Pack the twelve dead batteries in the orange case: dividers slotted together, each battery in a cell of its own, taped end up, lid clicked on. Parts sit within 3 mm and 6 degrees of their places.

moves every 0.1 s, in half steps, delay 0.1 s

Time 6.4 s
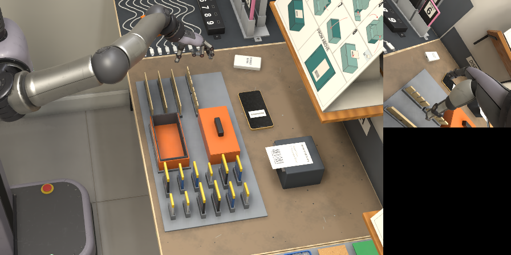C549 R508824601505600497598496520081t513489603i520589604m505590605r491534555e456765528

hold
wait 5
R496498502
hold
hold
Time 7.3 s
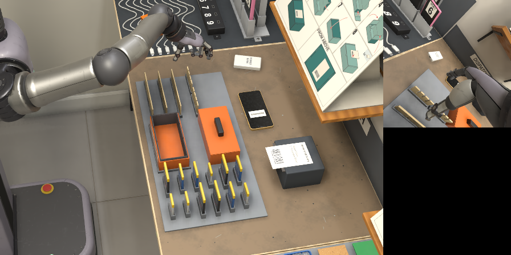C549 R507825601500600500598500519081t513489603i520589604m505590605r491534555e456766527

hold
R498504500t500502501i500496501m500498500
R496514500t500510501i500486501m500489500
R496528500t500511501i500486501m500488500
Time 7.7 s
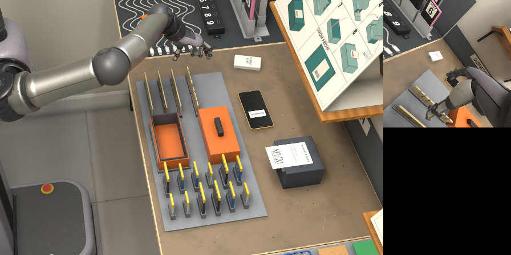C549 R507825602500600500598500519081t513491604i520587605m505589605r491534555e456766527

R494538502t500514501i500488500m500488500
R494544502t500511500i500490500m500488500
R494546502t500512500i500489500m500488500
R496546500t500512500i500489500m500488500
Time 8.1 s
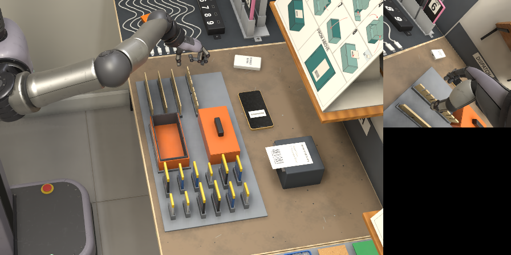C549 R506832602500600500598500519049t513507605i520568606m505571605r491534555e457769528

R496546502t500511500i500488500m500488500
R496548500t500510500i500487500m500488500
R498546500t500510500i500494500m500488500
R498538500t500510500i500494500m500494500
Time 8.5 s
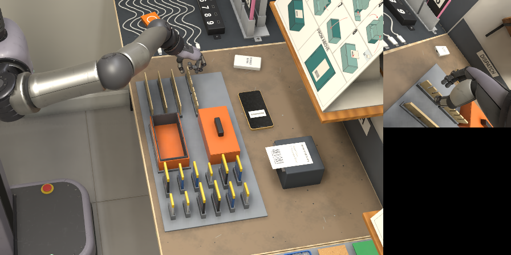C549 R506839602500600500598500519026t513518605i520555606m505558606r491534555e458771529

R498528502t500505500m500495500
R498516502t500504500m500498500
Rt500504499i500497499m500496499
Rt500502500i500500499m500499500
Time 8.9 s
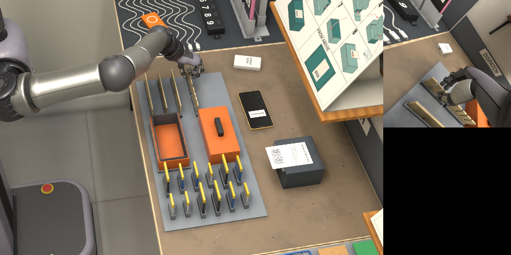C549 R506844602500600500598500519014t513526605i520552606m505552606r491534555e459774530

hold
R498498500i500501500m500501500
hold
Rt500506500i500497501m500495500
Ri500496500m500495500
Rt500507500i500495500m500495500
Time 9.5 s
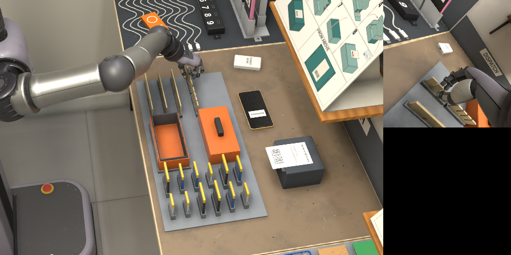C549 R506844602500600500598500519008t513529605i520550606m505549605r491534555e459774530

Rt500506500i500494500m500494500
R498488500i500495500
R498468500t500504499m500499499
R498438500t501509497i499498499m499498498r500500499e496478488
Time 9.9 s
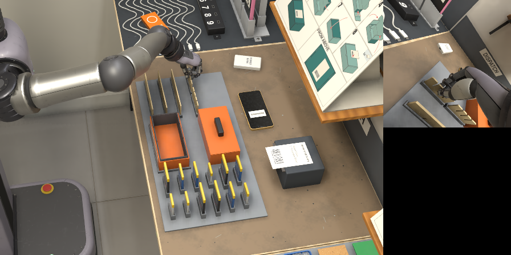C549 R506844602500600500598500519000t513533606i520546606m506545606r491534555e459774530

R498406500t501513495i499497498m499496497r500500497
R496400490500506500500
R493420472498518498500i499495498m500494497
R486452444498538498500t501510496r500500498
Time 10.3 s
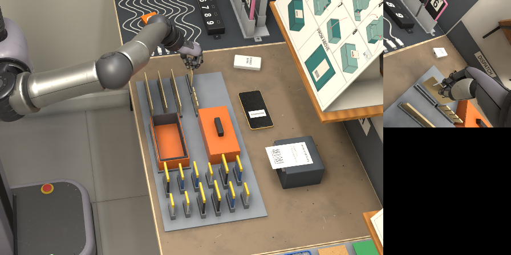C549 R506832601500600500598500518000t513535605i520546606m505546606r491534553e457769528

R480478411496562498500r500500498
R475490385496580498500
R472496369494590498500i499495498r500500498
R472498365494592498500
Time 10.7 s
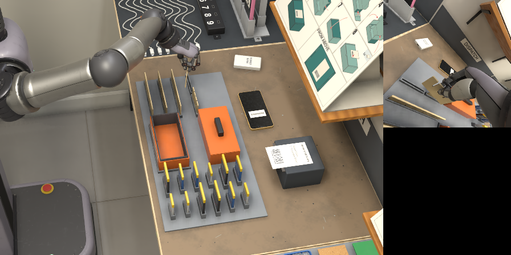C549 R504826589501600499599499489000t513535605i520546606m506546605r491534551e455763522

R472500365492594500500
R472500365492594500500m499495498r500501498
R470500365492594502500
R470500365492594502500
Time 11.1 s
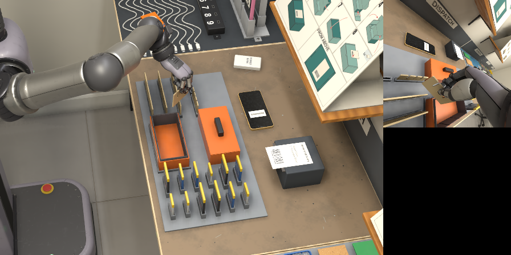C549 R499826567499600495580498441000t513535605i520546605m505546605r491534549e453760515

R472500363494594504500
R475506377494586504500r500501499e487496456
R479516399496570504500e489496470
R484520434496548502500e492494486
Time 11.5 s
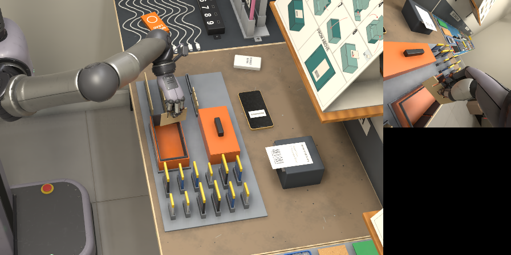C549 R495826544495600494540497408000t513535605i520546605m505545606r491535548e451759507

R491514466
R496506488498510500500
hold
hold
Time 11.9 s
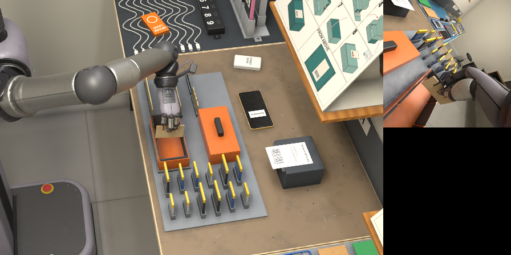C549 R493829535493600494520495402000t513535605i520546605m505545606r491536547e450759505

hold
Rm500495497r500499500
hold
hold
Rr500499500
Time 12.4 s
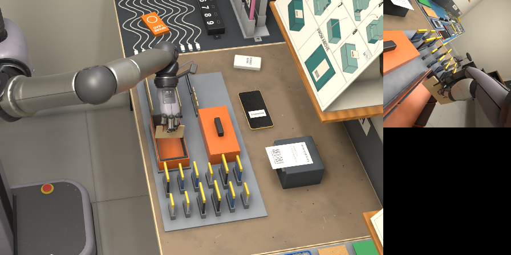C549 R493829535492600494520495402000t513535605i520546605m505545605r491535547e450759505

hold
Rr500499501
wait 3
R500498502500498498500
R502498504500492496500
R502500504500490496500
R500502502500492496500
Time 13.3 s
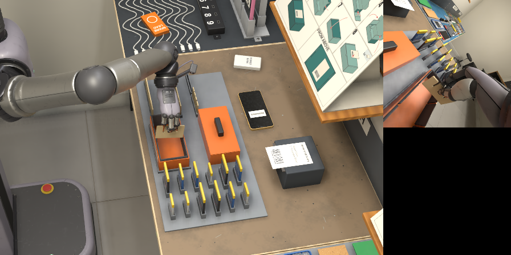C549 R493829536494600493522495403000t513535605i520546605m505545605r491534548e450758505

R498506500
R498510500
R498512502
R498514502
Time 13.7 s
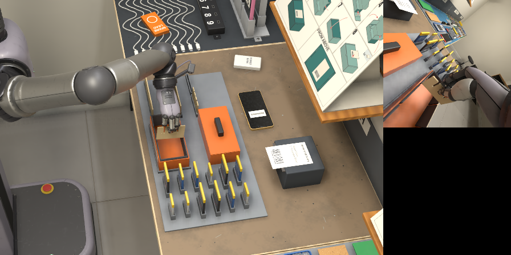C549 R494830535495600493524495403000t513535605i520546605m505545605r491534548e450759504

R498514502
R498514502
R500512502
R502508502
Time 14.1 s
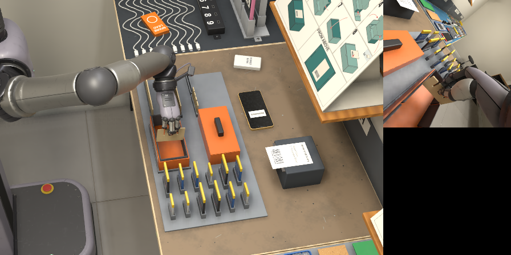C549 R494833536495600493524495403000t513535605i520546605m505545605r491534548e451760505

R502508502
R500508502
R498510502500500498500
R496512502502500494500
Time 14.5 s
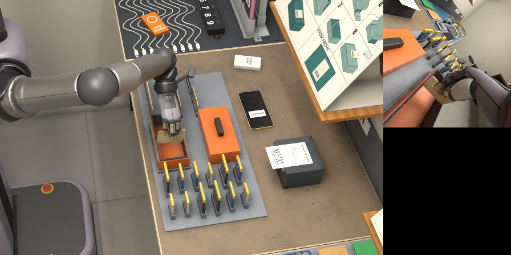C549 R494834536495600493524495403000t513535605i520546605m505545605r491534548e452761505

R494512500502500492500
R492512500502500492500
R492512500502500492500
R492514500502500492500
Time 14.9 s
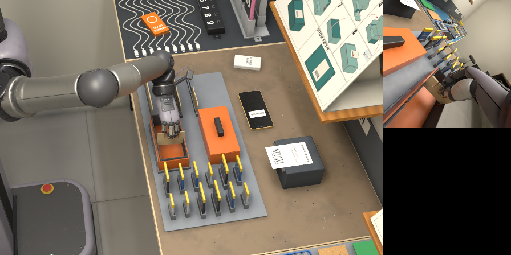C549 R494837536499600494524495403000t513535605i520546605m505545605r491534548e452761505

R494514500502500492500
R494514500
R496512502500500496500
R498512502
